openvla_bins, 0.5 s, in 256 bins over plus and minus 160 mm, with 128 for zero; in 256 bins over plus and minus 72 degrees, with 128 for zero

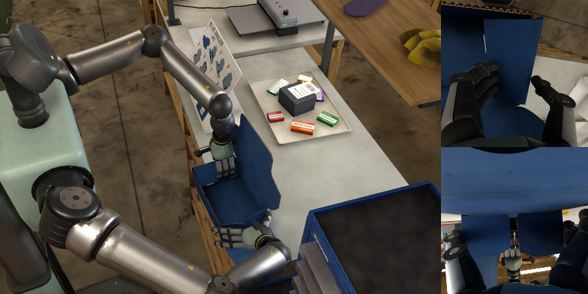R 72 251 1424, -37 -22 90, -90 32 -29, 126, tips 0 -97 131, 23 102 129, 0 89 138, -23 97 134. L -4 63 1532, -4 61 79, -38 -74 55, 57, tips 0 39 145, 23 -35 146, 0 -35 147, -23 -36 146. Base. Camera 1225, -1 -70 -72

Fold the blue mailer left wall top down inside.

128 128 128 128 128 128 255 128 128 128 128 128 128 128 128 128 128 128 128 129 136 133 112 140 116 115 128 128 128 128 127 128 128 126 128 128 127 128 128 128 128
